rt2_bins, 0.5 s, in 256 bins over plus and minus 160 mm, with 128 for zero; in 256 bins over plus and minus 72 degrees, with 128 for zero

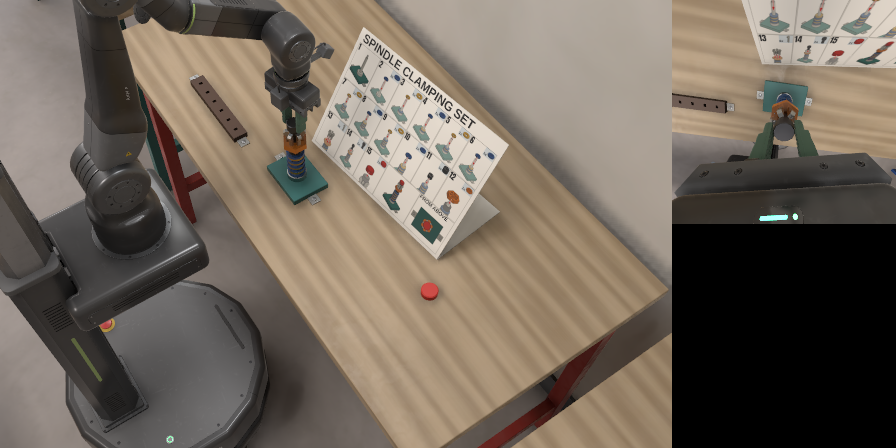R 435 -56 1044, -1 1 -100, 22 -98 -1, 29. Base. Camera -71 -977 2249, 30 46 -83, 83 -55 0

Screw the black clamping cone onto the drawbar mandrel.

0 128 128 127 128 127 127 153 128 128 128
